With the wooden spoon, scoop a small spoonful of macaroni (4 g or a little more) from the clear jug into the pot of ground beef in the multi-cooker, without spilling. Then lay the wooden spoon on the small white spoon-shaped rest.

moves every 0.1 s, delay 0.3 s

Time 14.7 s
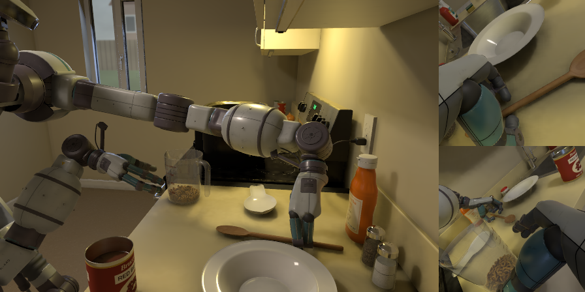C515 R451581458587539530533500405119t521486652i530630654m506630654e350635394 L547601398500600499526500597016t524467633i526417635m508446593e464536480

L500503500
L500503499
hold
hold
Li500498501
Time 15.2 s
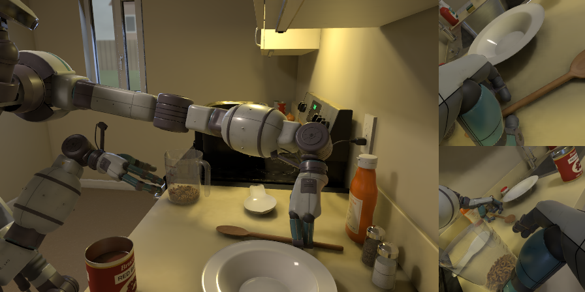C515 R451581458587539530533500405119t521486652i530630654m506630654e350635394 L547601398500600499526501597015t524467633i526417634m508446593e464536479

hold
Lt500498500i500500501
L500502500t500495500i500504501
L500501500
Li500504501
Lt500498500i501504501
Li501505501
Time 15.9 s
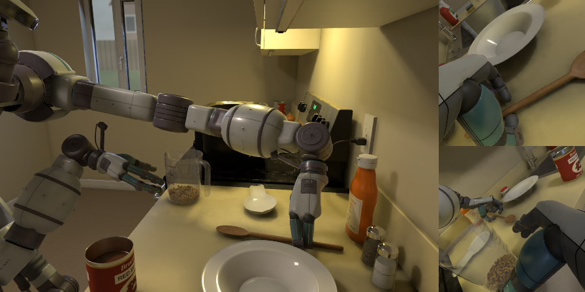C515 R451581458587539530533500405119t521486652i530630654m506630654e350635394 L547601397500600499526501597011t524464633i526419635m508446593e464536479

L500501501t500498500i501505500
Lt500497500i500505500
Lt500496500i500505500
Lt500496500i500504501
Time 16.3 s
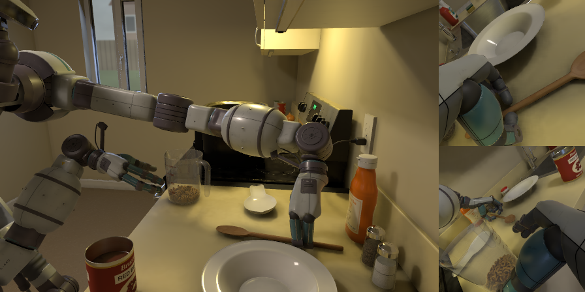C515 R451581458587539530533500405119t521486652i530630654m506630654e350635394 L547601397500600500526500597005t524461633i527426635m508446593e464536480

Lt500496500i501504501
Lt500500499i500501499
Lt500498498i500502498m500500497
Lt500496497i500503497m500501496
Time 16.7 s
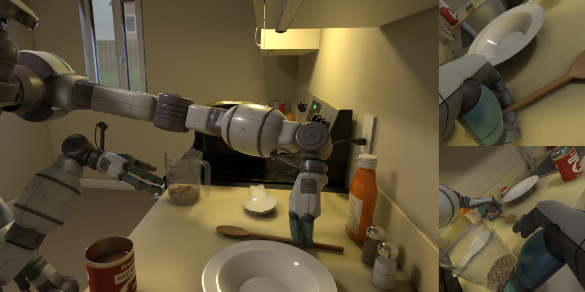C515 R451581458587539530533500405119t521486652i530630654m506630654e350635394 L546601397500600500526500597000t524458634i527430636m508446593e464536480

Lm500500496
L500500500t501495499i501504499m500500496
Lm500500496
Lm500500496
